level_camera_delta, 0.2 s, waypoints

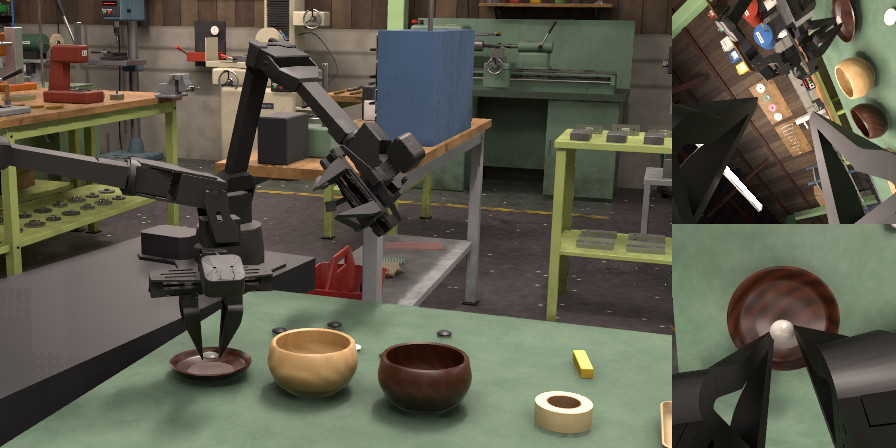R -153 414 1151, -1 100 0, 96 1 28, 20. L -4 261 1364, -47 -2 -88, 61 71 -34, 50. Camera 448, 0 21 98, 100 -1 0

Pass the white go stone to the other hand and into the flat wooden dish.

R500515500500500500491 L500500499500500500500
